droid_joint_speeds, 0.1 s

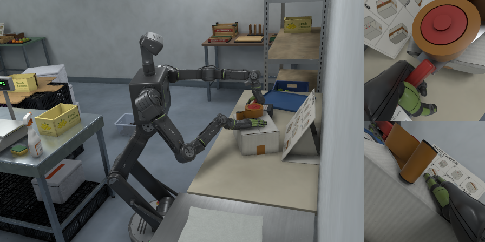R joints 32 16 -51 98 -5 -54 44, 560 10 876, 43 16 -89, 84 28 46, 29, tips 56 104 74, 27 143 97, 4 153 102, -18 145 98, -40 122 85. L joints 77 30 -73 45 86 -83 -20, 588 267 911, -44 15 -89, -70 56 44, 11, tips 15 -3 124, 19 -30 96, 5 -27 83, -8 -25 83, -19 -33 98. Torso joints 435. Base. Camera 436 -1823 1845, -13 90 -42, 99 10 -9

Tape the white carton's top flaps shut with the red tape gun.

[0.00, 0.00, 0.00, 0.00, 0.00, 0.00, 0.00, 0.73, 0.017, -0.012, -0.008, 0.000, 0.000, 0.000, 0.000, 0.000, 0.000, 0.000, 0.000, 0.000, 0.000, 0.000, 0.000, 0.00, 0.00, 0.00, 0.00, 0.00, 0.00, 0.00, 0.85, 0.000, 0.000, 0.000, 0.002, -0.022, 0.021, 0.000, -0.005, -0.017, 0.002, 0.004, -0.024, 0.001, 0.018, -0.020, 0.000, 0.000, 0.000, 0.00]
